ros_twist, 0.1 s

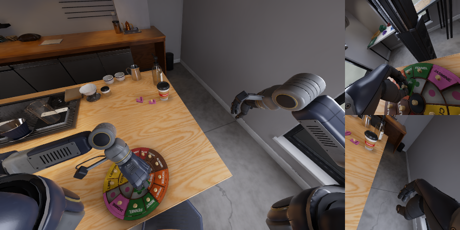R 450 -266 1152, 0 0 -100, 100 2 0, 15, tips 15 32 124, 24 62 126, 6 61 125, -10 40 66, -21 39 59. L 201 135 1021, 1 -1 -100, 62 78 0, 6, tips 15 -36 124, 24 -56 125, 6 -58 126, -10 -40 65, -22 -39 59. Base. Camera 110 3 1531, 65 2 -76, 3 -100 0

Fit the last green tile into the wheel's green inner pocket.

right_twist: {linear: {x: 0.000, y: 0.000, z: 0.000}, angular: {x: 0.00, y: 0.00, z: 0.00}}
right_gripper: {position: 0.015}
right_thumb: {thumb_x: 0.000, thumb_y: 0.000, thumb_z: 0.000}
right_index: {index_x: 0.000, index_y: 0.000, index_z: 0.000}
right_middle: {middle_x: 0.000, middle_y: 0.000, middle_z: 0.000}
right_ring: {ring_x: 0.000, ring_y: 0.000, ring_z: 0.000}
right_little: {little_x: 0.000, little_y: 0.000, little_z: 0.000}
left_twist: {linear: {x: -0.048, y: 0.022, z: -0.006}, angular: {x: 0.03, y: 0.01, z: -0.30}}
left_gripper: {position: 0.003}
left_thumb: {thumb_x: 0.000, thumb_y: 0.000, thumb_z: 0.000}
left_index: {index_x: 0.000, index_y: 0.000, index_z: 0.000}
left_middle: {middle_x: 0.000, middle_y: 0.000, middle_z: 0.000}
left_ring: {ring_x: 0.000, ring_y: 0.000, ring_z: 0.000}
left_little: {little_x: 0.000, little_y: 0.000, little_z: 0.000}
cmd_vel: {linear: {x: 0.000, y: 0.000}, angular: {z: 0.00}}
